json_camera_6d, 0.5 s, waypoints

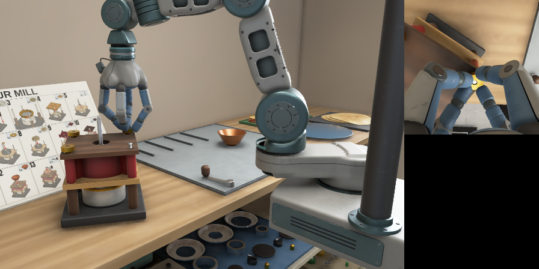R -190 -24 910, -1 97 25, 100 0 4, 15, tips 0 -10 152, 21 0 158, 0 24 158, -12 0 152. Base. Camera 397, 0 -97 -26
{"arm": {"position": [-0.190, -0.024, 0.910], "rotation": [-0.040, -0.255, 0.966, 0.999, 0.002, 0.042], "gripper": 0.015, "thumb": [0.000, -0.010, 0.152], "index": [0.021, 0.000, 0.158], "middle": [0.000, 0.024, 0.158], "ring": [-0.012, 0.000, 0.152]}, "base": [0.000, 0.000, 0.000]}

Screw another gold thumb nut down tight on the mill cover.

{"arm": {"position": [-0.190, -0.024, 0.911], "rotation": [-0.040, -0.255, 0.966, 0.999, 0.001, 0.042], "gripper": 0.000, "thumb": [-0.001, 0.002, 0.144], "index": [-0.008, -0.006, 0.140], "middle": [-0.002, -0.008, 0.140], "ring": [0.009, -0.006, 0.138]}, "base": [0.000, 0.000, -0.001]}
